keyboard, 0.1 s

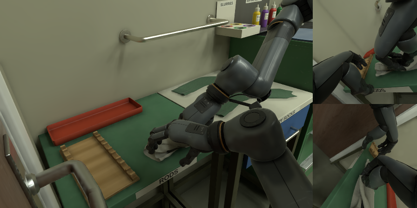R 76 394 505, -20 94 29, -83 0 -56, 0, tips 18 48 119, 25 59 125, 6 56 124, -13 53 121. L 12 361 412, -42 88 21, 78 47 -41, 61, tips 17 -8 123, 27 -85 124, 6 -85 125, -16 -85 121. Camera 425, -3 48 88, 100 7 0

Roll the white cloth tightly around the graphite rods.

R> z11 thumb 0 -6 1 index 0 4 1 middle 0 3 1 ring 0 1 0
